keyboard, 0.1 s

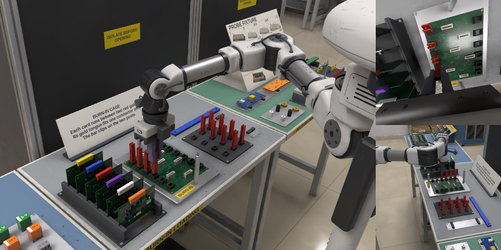R -63 645 879, 0 100 -1, 66 1 75, 14. Base. Camera 737, 2 52 85, 100 -5 0

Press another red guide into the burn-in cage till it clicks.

> f1 x14
